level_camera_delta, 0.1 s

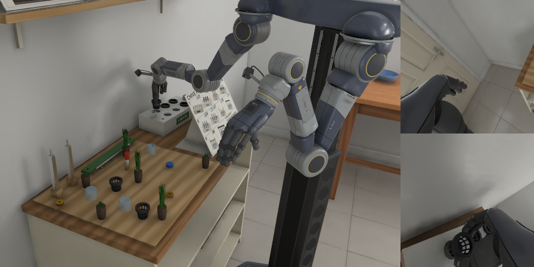R -187 698 1757, 0 100 0, -13 0 99, 43, tips 15 17 125, 24 74 126, 7 75 126, -10 42 56, -22 41 51. L 121 451 810, 0 100 0, 81 0 59, 96, tips 15 12 123, 21 -106 124, 4 -106 125, -13 -107 122, -28 -104 102. Base. Camera 835, 2 45 89, 100 -5 0

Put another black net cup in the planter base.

R499508500500500500485t500508499i499496499m500495499r500500500l500500500 L500500500 B500500500
